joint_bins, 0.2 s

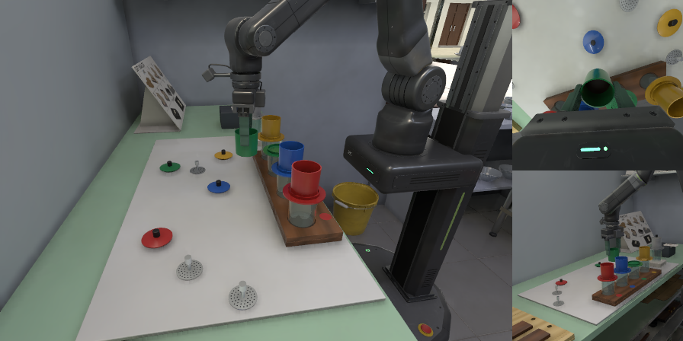R joints -15 36 90 0 54 29, 533 62 162, 0 0 -100, -25 -97 0, 56. Torso joints 481. Base. Camera 620 716 409, -15 -87 -46, -99 16 1

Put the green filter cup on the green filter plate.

130 111 152 128 121 126 107 128 128 128 128
